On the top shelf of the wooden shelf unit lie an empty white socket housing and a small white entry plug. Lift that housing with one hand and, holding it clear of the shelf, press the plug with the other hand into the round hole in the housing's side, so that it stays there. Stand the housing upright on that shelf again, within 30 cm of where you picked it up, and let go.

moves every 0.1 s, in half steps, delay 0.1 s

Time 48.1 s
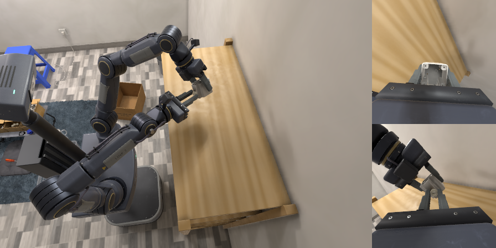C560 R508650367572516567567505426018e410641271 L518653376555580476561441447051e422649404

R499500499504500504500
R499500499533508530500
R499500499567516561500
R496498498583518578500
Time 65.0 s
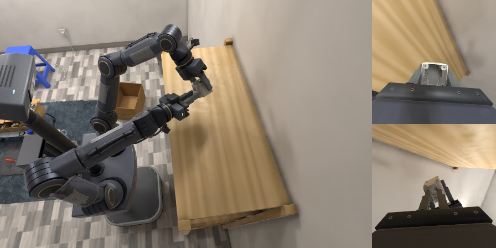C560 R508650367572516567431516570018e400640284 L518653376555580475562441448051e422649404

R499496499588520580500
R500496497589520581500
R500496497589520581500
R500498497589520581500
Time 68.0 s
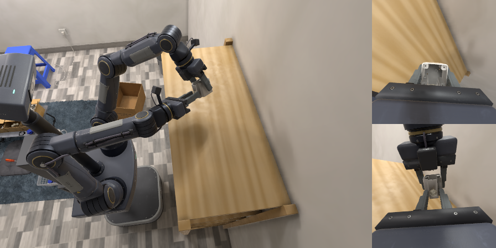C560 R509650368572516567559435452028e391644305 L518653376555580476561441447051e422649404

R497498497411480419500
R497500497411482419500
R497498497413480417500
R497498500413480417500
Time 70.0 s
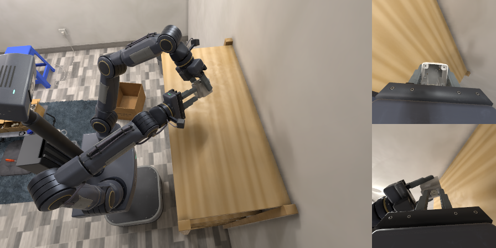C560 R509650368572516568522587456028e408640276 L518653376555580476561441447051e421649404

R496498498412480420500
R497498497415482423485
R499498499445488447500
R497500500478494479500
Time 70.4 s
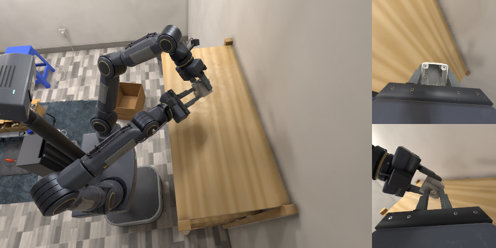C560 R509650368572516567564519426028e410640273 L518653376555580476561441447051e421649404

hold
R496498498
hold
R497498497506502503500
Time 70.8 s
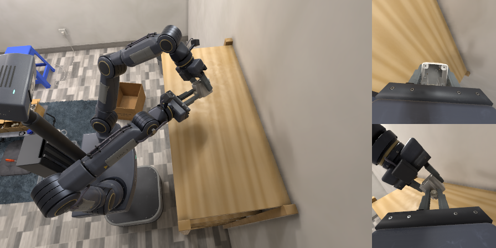C560 R509650368572516567567505426018e411640273 L518653376555580476561441447051e422649404

R497498497533508530500
R497498497567514561500
R497498497585520580500
R497498497589520584500
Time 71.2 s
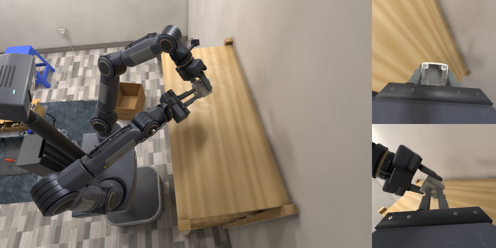C560 R509650368572516568559537428018e410640274 L518653376555580476561441447051e421649404

R497498500590520583500
R499498499588520580500
R497498497587520583500
R497498497586520581500e479498525
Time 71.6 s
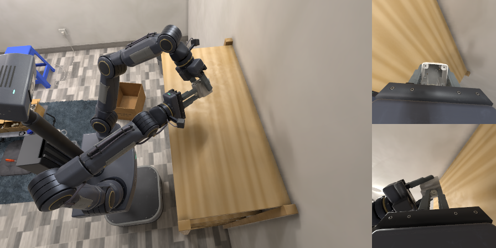C560 R509650368572516568508595469018e407640277 L518653376555580476561441447051e422649404

R496498498589520581500
R497496500588520580500
R499498499586520581500
R497498497585520580500
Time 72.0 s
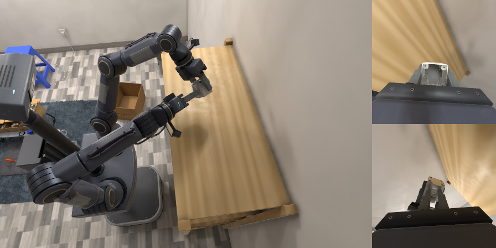C560 R509650368572516567451580534018e403640281 L518653376555580475562441447051e422649404

R497496497588520580500
R497496497588520580500
R497496497588520580500
R499496499588520580500
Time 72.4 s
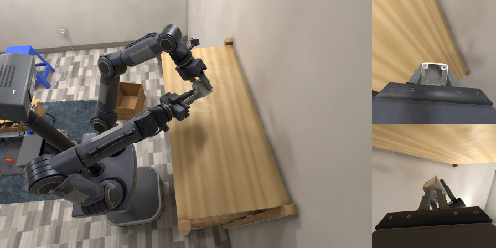C560 R509650368572516567431506572018e399640287 L518653376555580475562441448051e422649404

R499498499589520581500
R499498496588520580500
R499498496589520581500
R499496496589520581500
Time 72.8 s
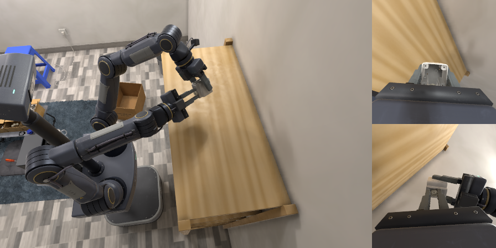C560 R509650368572516567463427557018e395641295 L518653376555580475562441448051e422649404

R499496496587520583500
R499498496586520581500
R499498496589522581500
R499498496590522583500
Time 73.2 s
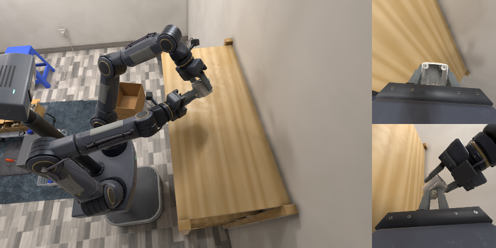C560 R509650368572516568522403500018e392643302 L518653376555580475562441448051e422649404

R499498496589520581500
R499498496588520580500
R499500496590520583500
R499500496585520580500
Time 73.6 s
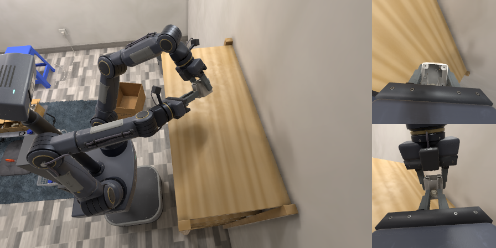C560 R509650368572516568565451442018e391644306 L518653376555580475562441448051e422649404

R499500496555514550500
R497498497521506519500
R497498497504502504500
hold
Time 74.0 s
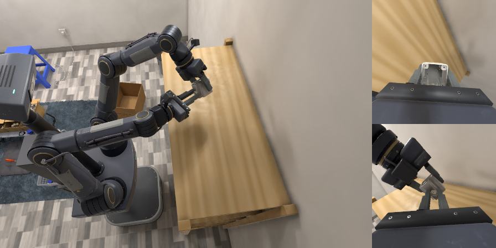C560 R509650368572516567568506426018e391645308 L518653376555580475562441447051e422649404

hold
R499500496500500500510
hold
hold
hold
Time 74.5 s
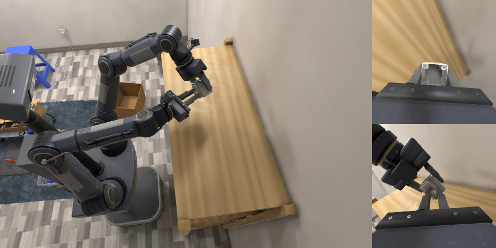C560 R509650368572516568568506427018e391645308 L518653376555580476562441447051e422649404

hold
hold
R496498498496500496500
R496498498470494471500
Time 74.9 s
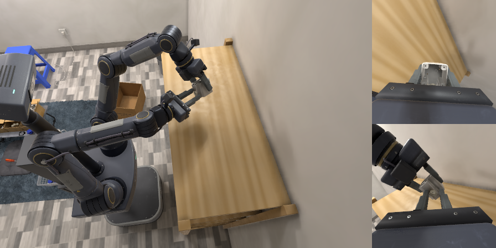C560 R509650368572516567567506426028e391645308 L518653376555580476561441447051e421649404

R496498498438486443500e500500497
R496500498421482426500
R499498499418482423500
R497498497416482425500
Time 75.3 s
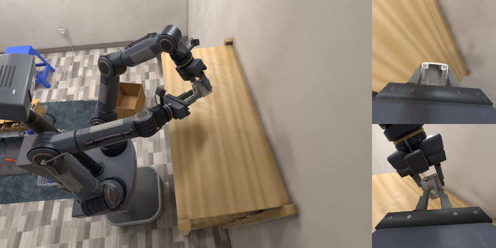C560 R509650368572516567566456439028e391645307 L518653376555580476561441447051e422649404

R497498497416482425500
R496498498418482423500
R497498497419482425500
R496498498416482425500
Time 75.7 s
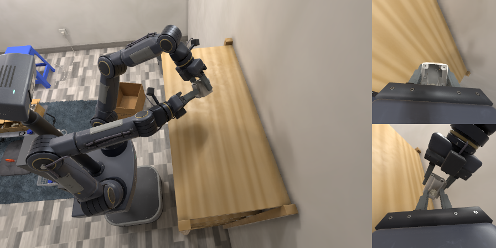C560 R509649368573516567530405490028e392643303 L518653376555580476561441447051e422649404

R499498499422482428485
R497498500448488453500
R497498497478494479500
hold
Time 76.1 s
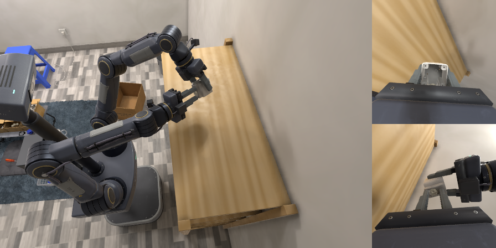C560 R509649368573516567482411541028e394642298 L518653376555580476561441447051e422649404

hold
hold
R496498498506502503500
R497498497531508528500
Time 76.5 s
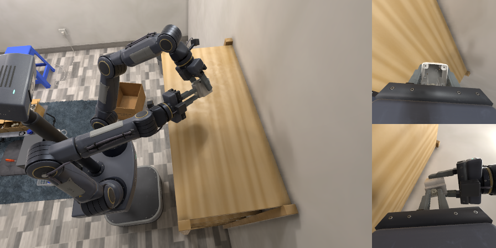C560 R509650368572516567480412543018e394642298 L518653376555580476561441447051e422649404

R497498500563514556500
R497496500579516571500
R497496500582518574500
R497496497582518574500
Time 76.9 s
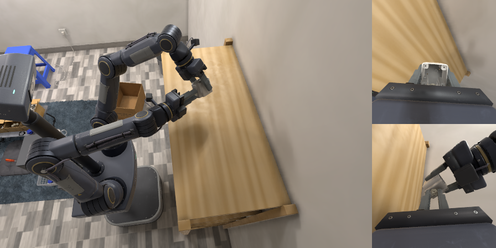C560 R509650368572516567514401508018e392643302 L518653376555580476562442447051e422649404

R497496497579518571500
R499496499552512547500
R499496499
R499496499506502503500
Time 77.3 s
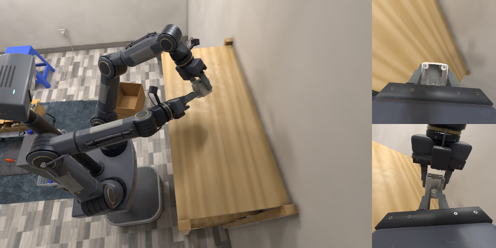C560 R508650368572517567556428458018e391644306 L518653376555580476562442447051e422649404

hold
hold
R497496497501500499515
hold
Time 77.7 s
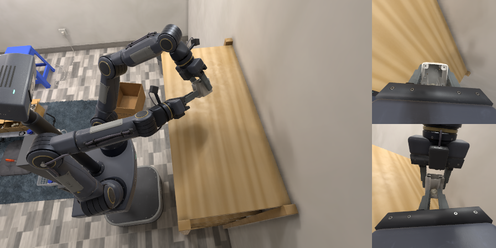C560 R509650368572517567556429457018e391644306 L518653376555580476562442447051e422649404

hold
hold
hold
hold
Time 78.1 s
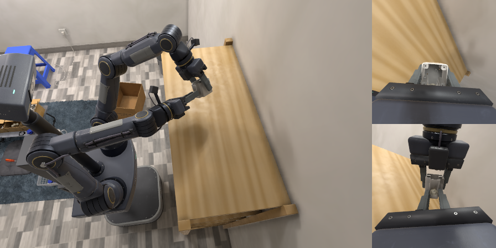C560 R509649368572516567555429457029e391644306 L518653376555580476562442447051e422649404

R496500498
R485498487
R471494472
R462490453
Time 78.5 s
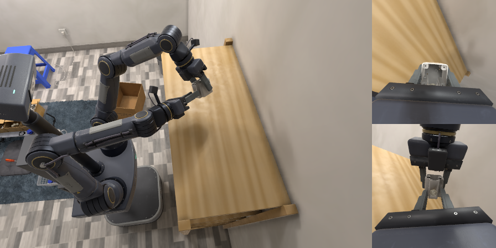C560 R507649366573516567555429457033e388644303 L518653376555580476561441447051e422649404

R463490439
R473492427e469498458 L493502498506504500500
R483494423 L489508500513508502500
R490496430 L483514499518512502500e498500504
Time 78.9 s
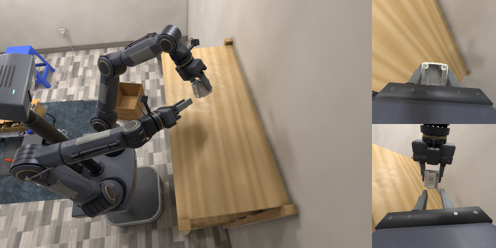C560 R501648355573516567555429457033e383644295 L518653376555580476561442446051e421649404

R492498442 L480516499523516504500
R493496452 L477520502525518504500
R494496462 L476520501525520504500
R495498474 L474520502527522505500
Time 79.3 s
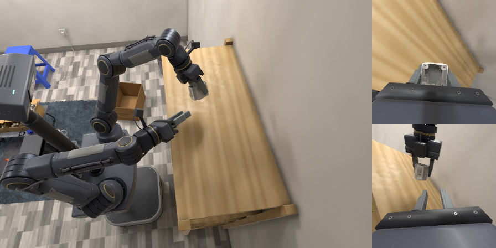C560 R499647342572516567555429457033e380644288 L514658376550585485554455429051e420648404

L476520501528522507500
L476522501527522508500
L476522501527522508500
L474520502525522507500
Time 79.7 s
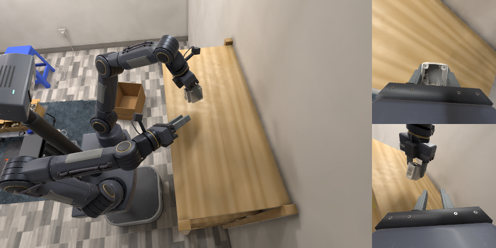C560 R499647339572516567556429457033e379644287 L510662376545589493544471415051e419648404

L473520500525522509500
L476518501522520509500
L479520501521520511500
L490530501517516509500
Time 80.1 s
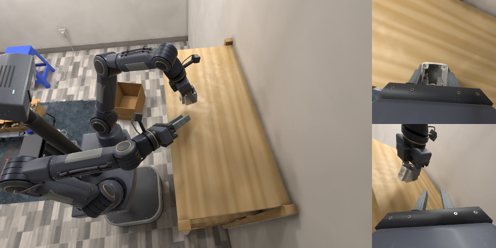C560 R499647340572516567555429457033e379644288 L505667377539592503531490405051e418647403

L506542497511512506500
L516546499
L517540501
L510530499
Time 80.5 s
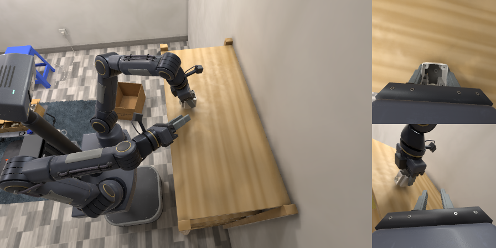C560 R499647340573516567555429457033e379644288 L506675377535593508522500403051e419648403

L503520497
L497510497
hold
L497500500
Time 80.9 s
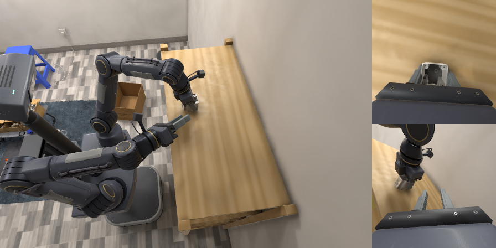C560 R499647340573516567555429457033e379644288 L507680377535593508523499403051e419648404

hold
L497500500501500499524
hold
hold
hold
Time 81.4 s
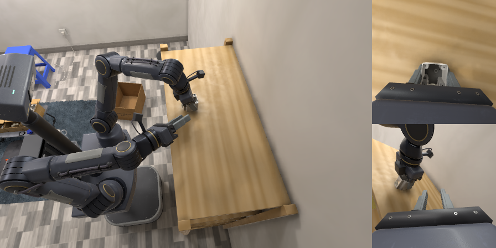C560 R499647340573516567555429457033e379644288 L507680377535593508523500403051e419648404

hold
hold
L496496498
L492480497
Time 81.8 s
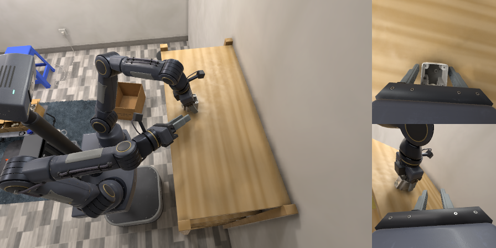C560 R499647340573516567555429457033e379644288 L507680377535593508523500403075e419648404

L483460497
L473440495
L466430493
L449438495
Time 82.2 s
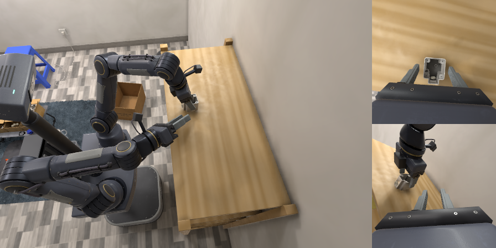C560 R499647340573516567555429457033e379644288 L504671376535593508522500403075e418647403

L434452499
L432466503
L439476502
L452482501
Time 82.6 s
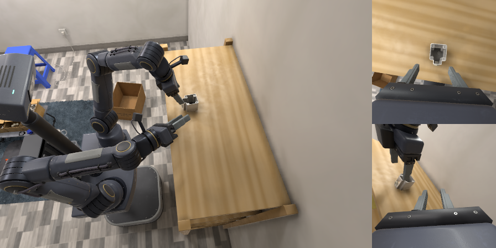C560 R499647340572516567555429457033e379644288 L490661376536593508522500403075e409645404

L460486501
L476492501
L489496500
hold
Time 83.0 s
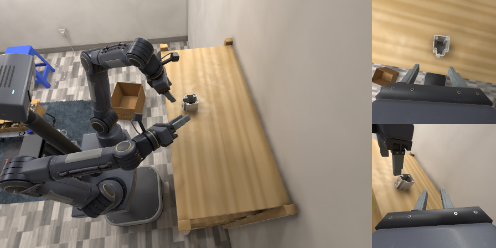C560 R499647340573516567555429457033e379644288 L484660376535593508522500403075e405644405

hold
hold
hold
hold
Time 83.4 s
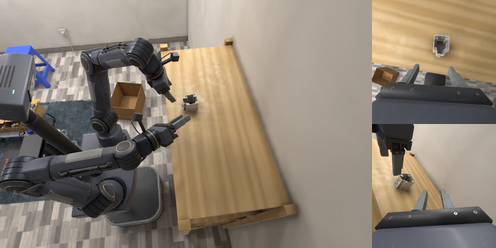C560 R499647340573516567555429457033e379644288 L484660376535593508522500403075e405644405

hold
hold
hold
hold
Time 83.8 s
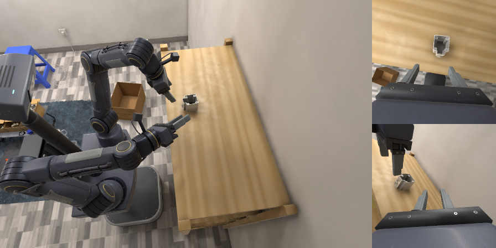C560 R499647340573516567555429457033e379644288 L484660376535593508523500403075e405644405

done
